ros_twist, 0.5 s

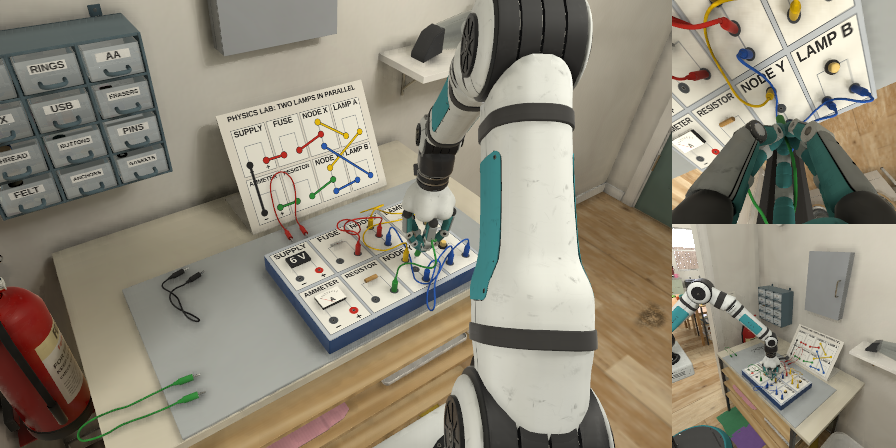R 527 -306 133, 0 0 -100, -99 -16 0, 1, tips 0 -8 146, 9 -2 147, 5 8 148, -5 7 147, -8 -2 146. Base. Camera -35 255 811, 66 -41 -63, -52 -85 1

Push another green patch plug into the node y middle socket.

twist: {linear: {x: -0.007, y: -0.003, z: -0.044}, angular: {x: 0.00, y: 0.00, z: 0.00}}
gripper: {position: 0.000}
thumb: {thumb_x: 0.000, thumb_y: 0.000, thumb_z: 0.000}
index: {index_x: 0.000, index_y: 0.000, index_z: 0.000}
middle: {middle_x: 0.000, middle_y: 0.000, middle_z: 0.000}
ring: {ring_x: 0.000, ring_y: 0.000, ring_z: 0.000}
little: {little_x: 0.000, little_y: 0.000, little_z: 0.000}
cmd_vel: {linear: {x: 0.000, y: 0.000}, angular: {z: 0.000}}
